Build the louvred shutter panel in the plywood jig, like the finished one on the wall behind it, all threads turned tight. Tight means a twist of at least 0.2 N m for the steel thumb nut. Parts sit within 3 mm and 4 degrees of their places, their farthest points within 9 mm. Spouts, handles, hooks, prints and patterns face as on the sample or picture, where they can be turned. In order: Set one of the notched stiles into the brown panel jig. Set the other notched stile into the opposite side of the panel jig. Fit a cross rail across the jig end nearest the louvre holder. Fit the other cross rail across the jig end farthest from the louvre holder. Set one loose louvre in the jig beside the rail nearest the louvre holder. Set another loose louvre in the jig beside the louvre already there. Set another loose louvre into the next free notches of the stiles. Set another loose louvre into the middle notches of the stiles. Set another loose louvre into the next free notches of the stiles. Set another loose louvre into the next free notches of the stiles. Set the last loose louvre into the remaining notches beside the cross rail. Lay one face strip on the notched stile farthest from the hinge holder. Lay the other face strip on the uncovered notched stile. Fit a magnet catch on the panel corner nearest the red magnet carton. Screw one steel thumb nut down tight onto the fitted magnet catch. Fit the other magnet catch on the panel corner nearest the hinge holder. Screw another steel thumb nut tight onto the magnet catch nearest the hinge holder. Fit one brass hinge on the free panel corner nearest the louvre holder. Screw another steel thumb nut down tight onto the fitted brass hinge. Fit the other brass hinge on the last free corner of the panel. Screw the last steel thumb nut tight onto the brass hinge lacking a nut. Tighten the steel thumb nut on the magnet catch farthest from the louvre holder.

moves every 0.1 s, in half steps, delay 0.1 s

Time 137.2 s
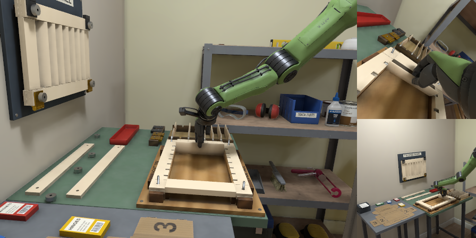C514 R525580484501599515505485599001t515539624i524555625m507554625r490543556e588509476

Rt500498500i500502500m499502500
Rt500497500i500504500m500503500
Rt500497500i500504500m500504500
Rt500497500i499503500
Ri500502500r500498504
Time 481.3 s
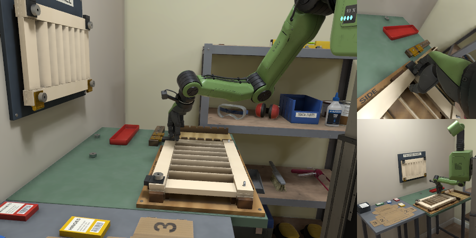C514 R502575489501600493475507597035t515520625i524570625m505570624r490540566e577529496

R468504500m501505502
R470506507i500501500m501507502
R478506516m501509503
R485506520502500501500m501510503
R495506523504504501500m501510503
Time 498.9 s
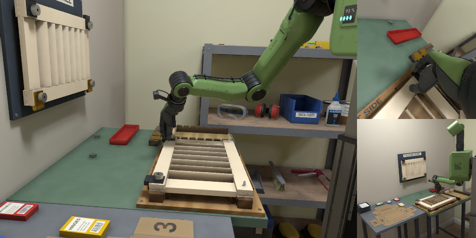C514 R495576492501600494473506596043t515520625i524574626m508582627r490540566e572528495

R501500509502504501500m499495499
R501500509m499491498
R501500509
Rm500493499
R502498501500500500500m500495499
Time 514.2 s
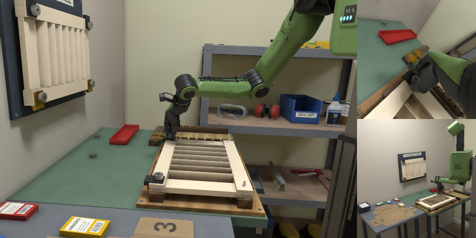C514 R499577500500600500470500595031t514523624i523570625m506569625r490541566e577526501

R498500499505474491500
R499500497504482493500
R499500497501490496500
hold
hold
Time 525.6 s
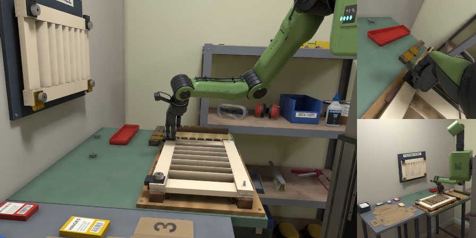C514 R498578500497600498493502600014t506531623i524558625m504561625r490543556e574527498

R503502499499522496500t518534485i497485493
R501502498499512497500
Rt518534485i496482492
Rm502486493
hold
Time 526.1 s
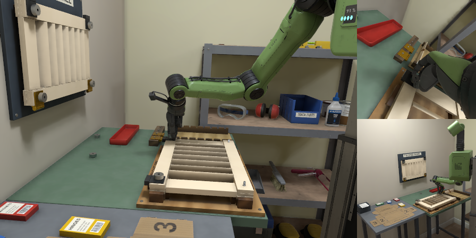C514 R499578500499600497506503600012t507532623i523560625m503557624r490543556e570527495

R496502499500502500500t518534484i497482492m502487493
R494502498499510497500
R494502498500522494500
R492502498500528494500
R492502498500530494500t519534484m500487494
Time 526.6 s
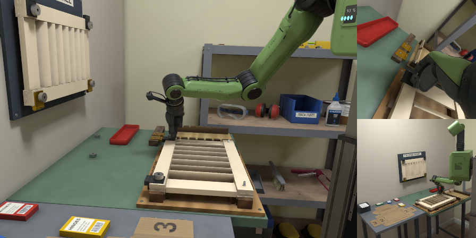C514 R499578500501600497516502599013t508531623i522561625m505558624r490543556e568527493

R494502498499520496500
hold
Rt521534484i498480492m500487493
hold
R498500499500500500500
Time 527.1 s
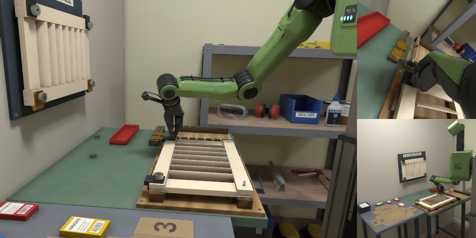C514 R500578500503600497527501596012t509531623i524560625m505556624r490543556e564526490

Rt520535483i495478490m500490495
Ri494477489
hold
Rt518534484m500493496
Rt509517495i495489496m500497499
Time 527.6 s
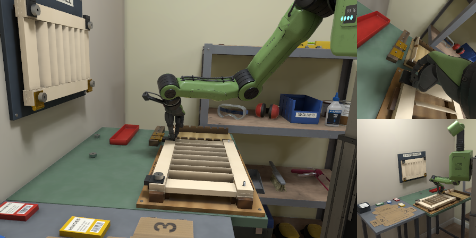C514 R500578500504600498527501596011t512531624i527560625m505554623r490543556e564527491

Rt499500500i499501500m500501500
R493502502t500498500i499502500m500502500
Rt501497500i500503500m500503500
Rt502497500i500504500m500504500
Rt503494500i500509500m500510501r500499503
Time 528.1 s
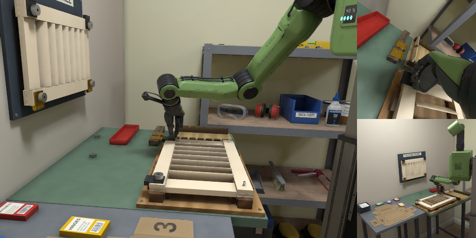C514 R500578500503600498527501596017t509527624i526562625m504557623r490543556e564526490

Rt505495500i500510500m501512501r500499505
Rt505498501i498507501m502510502r500499505
Rt503501501i498501501m501504501r500499506
Rm501501501r500499505
Rt500501500i499498500
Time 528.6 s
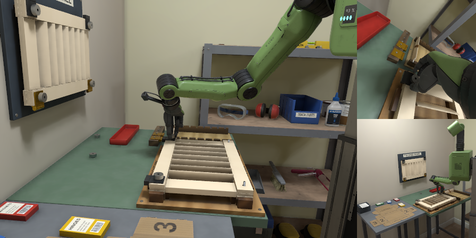C514 R499578500503600497527502596032t515523625i524571626m506569625r490541563e564526490

hold
Rr500500501
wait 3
R498498499500498500500
R496496499499494502500
R496496499499486504500
R498498499500474506500
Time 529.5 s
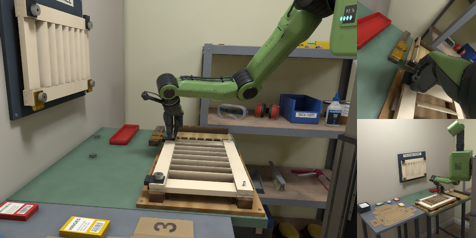C514 R499577500503600497525502597031t515524625i524570625m506570625r490541566e564526491

R502500501499466508500
R503500499501464509500
R503500499500464506500
R501500498501464503500
R499500497502466501500
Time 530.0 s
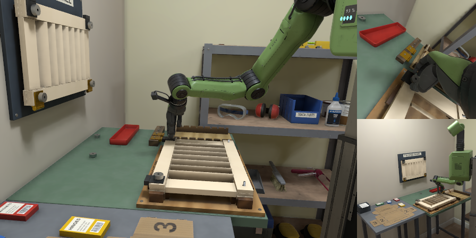C514 R499577500497600498495502600031t515524625i524570625m506570625r490541566e573527497

R499500497503466497500
R498500499504466493500
R498500499505466491500
R499500497505470491500
R499500497504478493500
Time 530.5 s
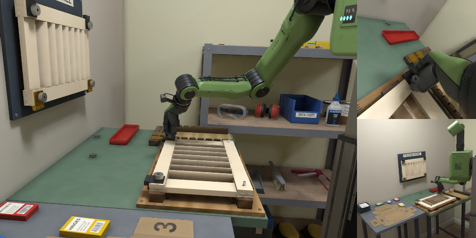C514 R499577500502600501464500593031t515524625i524570625m506570625r490541566e577526501

R498500499501488496500
R500500500501496498500
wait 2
Rt500501500i500499500m500499500
Rt500505500i500495500m500495500
R500502500i500495500
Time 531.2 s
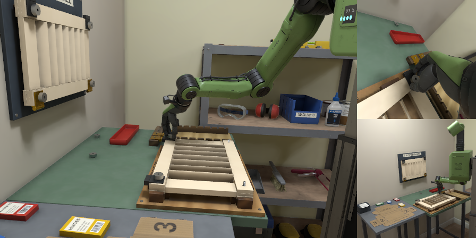C514 R499577500505600503454499589030t515524625i524569625m506569625r490541566e578526502

Rt500505500i500495500m500495500
Rt500500499i500494500m500495500
Ri500494500m500495500
Ri500494500m500499500
R500500500t500506499i499497499m500497499
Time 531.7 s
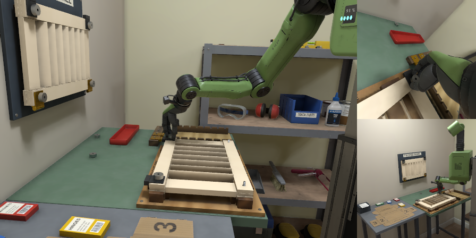C514 R499577500505600503454500589021t515527624i524561626m506563626r490541566e578526502

Rt502521495i498492497m499491496r500500498
Rt503532488i497486494m499485493r500500497
Rt503526491i498488495m499488494
Ri498487495m500487494r500500497
Rt503526491r500500497
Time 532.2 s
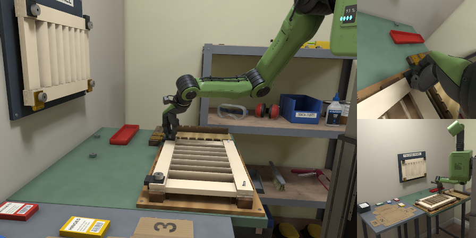C514 R499577500505600503454500589016t515529624i524560625m506561625r490541563e578526502

Rt503527490m500487494
Ri497487495m499486494r500500497
R500500500499506502500t503528489i497486495
R500500500496516505500t503529489r500501497
R501500503495526509500m500485493
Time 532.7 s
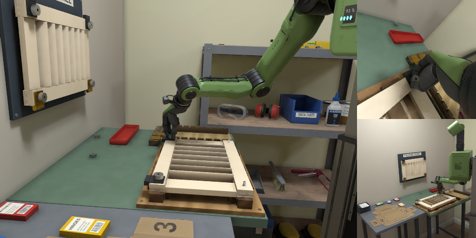C514 R499577500504600502457500590016t515529624i523560625m506561625r490541559e578526502

R503502503494532511500t504530488i498485494r500501498
R503502503495534509500t506532487i497485494m499484493r500501498
R502502501496536505500t507535485i497483493m498482491r500501499
R501502503497538501500i496484493r500501499
R501502503499536497500t511535485
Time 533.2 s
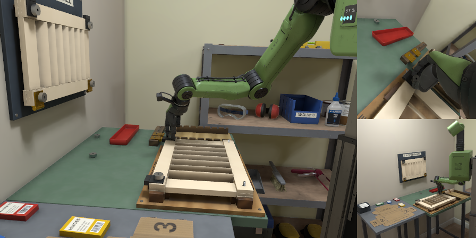C514 R499578500497600498486502599014t510530623i525557625m505561625r490543556e575527499

R502502501499530496500
R502502501499522496500t515535485
R502502501499512497500
Rt518535484m500481491
hold
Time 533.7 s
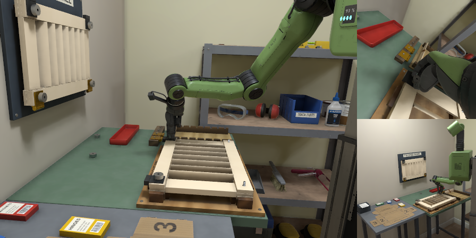C514 R498578500499600497506503600014t506530623i524557625m505561625r490543555e570527495

R503502499
R501502498500504500500t519536484
R498502499499514497500
R496502499500524494500i497482493
R496502499500528494500
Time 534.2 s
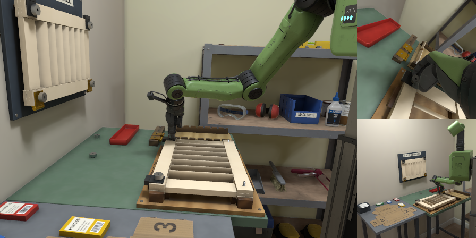C514 R499578500500600497512503599015t509530623i524559625m508561625r490543555e569527494

R496502499499528496500t519536483i496482492
R494502498501518498500
hold
Rt521537482m497481490
hold
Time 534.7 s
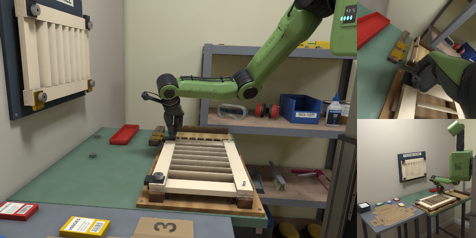C514 R499578500503600498527502596014t508530623i525558625m509561625r490543555e564526490

R498500499500500500500
Rt521537482i495482492m494480489
hold
hold
R500500500500500500500
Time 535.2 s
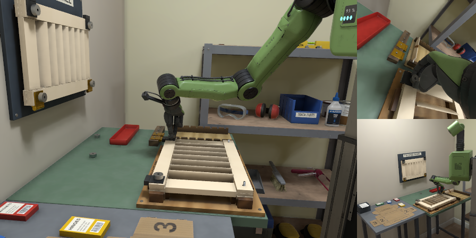C514 R499578500503600498526501596015t510530624i524559625m508560625r490543555e564526491

Rm497482490
Rt519537482i496480491m498484492
Ri495478490m499489494
Rt517536484m500492496
Rt509518495i497489496m499496498
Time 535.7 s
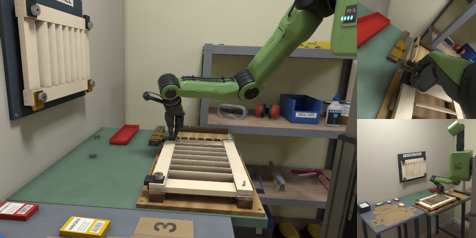C514 R500577500503600498526501597013t513530624i521562626m506555623r490543555e565527491

Rt498500500i506498500m500502501
Rt498498499i507500500m500505501
Rt498497499i503502499m500506501
Rt501497500i502503500m500505501
Rt502494500i500510500m500511501r500499503
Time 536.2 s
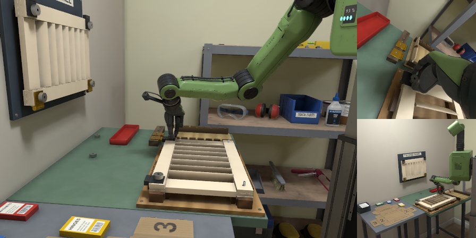C514 R500578500503600498527501596019t511526623i525562625m505558623r490543555e564527491

Rt503493501i500511501m501514502r500499505
Rt502497501i499507500m501513502r500499506
Rt502500500i499501500m501505501r500499506
Rt501502500r500499505
Rr500499504
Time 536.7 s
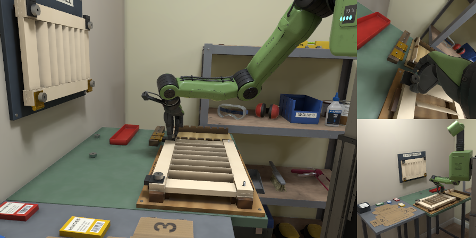C514 R499578500503600498527501596036t515521624i524572626m506573625r490541563e564526491

Rm500499500
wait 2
R498498499499496502500t500501500i499499500
R498498499499492502500t501506499i499496499m500497499r500500499
R500498500499480504500t500502500i500498500m500498500r500499500
R500498500500470506500t500506499i500496499m500497499r500500499
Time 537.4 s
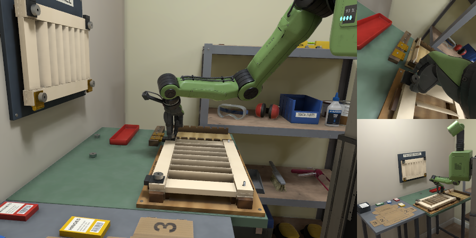C514 R499577500502600498524502597032t515523624i523570625m506571625r490540566e565527491

R502498501500466506500t500499500i500501500m500501500r500500501
R503500499500464506500i500501500m500500501
R501500498501464504500
R501500498501464503500
R498500499503464499500
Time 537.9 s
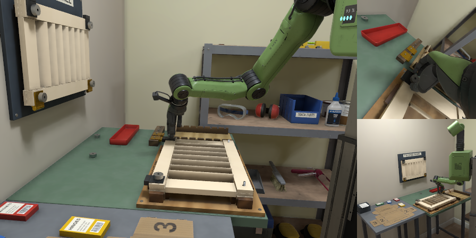C514 R499577500498600498492502600030t515525624i524569625m506570626r490540566e574527498

R498500499504466495500
R499500497504466493500
R497500497505466491500
R497500497506466489500
R499500497506468489500
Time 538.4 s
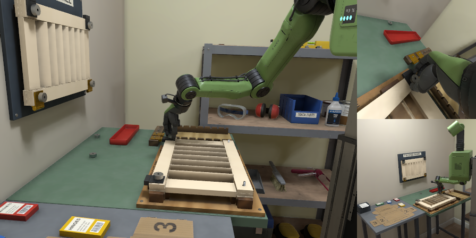C514 R499577500503600502460499592030t515524624i524569625m506569626r490540566e578526502

R499500497505474491500
R499500497504482493500
R500500500503490497500
hold
hold
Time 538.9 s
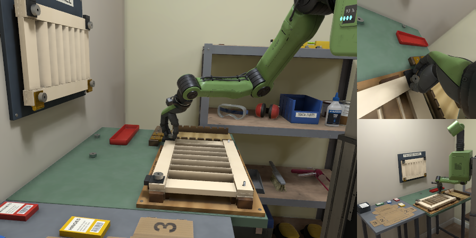C514 R499577500509599508442499581030t515524624i524569625m506569626r490540566e579525503

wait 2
R501500498500500500500
hold
Rt500503500i500497500m500495499
R500502500i500496500m500494499
Rt500503500i500496500
Rt500498500i500496500m500495500
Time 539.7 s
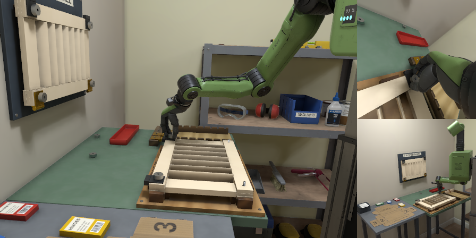C514 R499577500509599508442499581024t515526624i524567625m506564625r490540566e579525503

Ri500496500
Ri500496500m500496500
Ri500495500m500501500
Ri500495500
Ri500495500
Rt501512498i499494498m500493498r500500499
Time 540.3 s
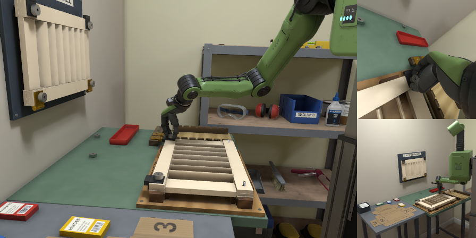C514 R499577500509599508442499581023t515524624i524561626m506563625r490540566e579525503

Rt502526492i498488495m499486494r500500497
Rt503535486i497483492m499482491
Rm499484492r500500497
Rt503533486i496483493m499483492r500500497
Rr500500497
Rr500500497
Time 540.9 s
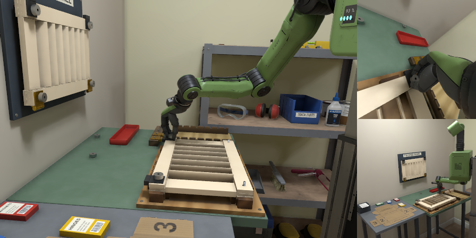C514 R499577500509599508442499581016t516529624i524559625m507560625r490540562e579525503

hold
Rr500501497
hold
hold
Rm498482491r500501498
hold
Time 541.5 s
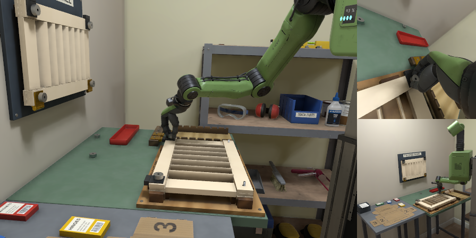C514 R499577500509599508442499581016t516529624i523560625m508560625r490542557e579525503

hold
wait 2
R502500501499506502500
R502500501496514505500
R502502501495524509500
R502502501493528510500
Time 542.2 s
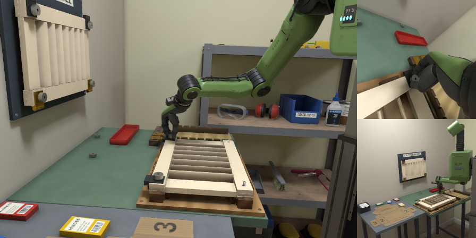C514 R499577500508600506446499584016t516528624i523559625m509560625r490542556e579525503

R504502501493530510500i498484494m496481491r500501500
R504504501495532509500
R504504501495532509500
R504504501496532507500t509533486i497487494m494479489
R504504501497532503500
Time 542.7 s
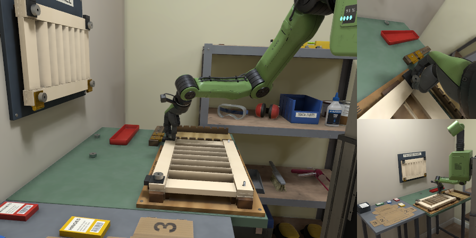C514 R499577500499600500471500596015t511529623i525557625m511561625r490543556e577526501

R504504499497534501500
R503502499497534497500t513534486i496489496m494477488
R502502501497534495500t515534486
R503502499499528496500t517533486
R503502499499520496500i497488495m500481491
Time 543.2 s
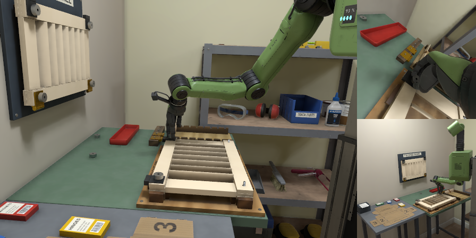C514 R499578500498600498500502600014t508530623i524557625m505560625r490543556e571527496

hold
hold
Rt515533485i496487494
hold
R500502500501504498500
R500502500499514496500t516533485m500481490
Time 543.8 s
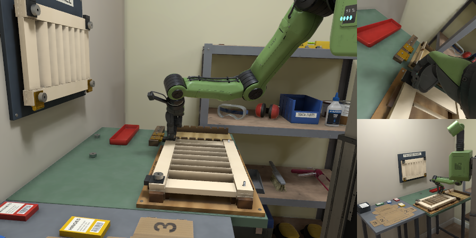C514 R499578500499600498509502600014t511530623i526557625m505560625r490543556e569527494

R500502500500526494500
R500502500502530494500
R501502503501530496500i495485494m505486493
R501502503501520498500t506531487m505486493
hold
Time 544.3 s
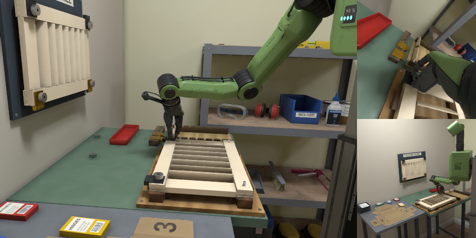C514 R499578500502600498528502596012t513531623i526558625m500558624r490543556e564526490

R499502504
hold
R500500500500500500500
hold
hold
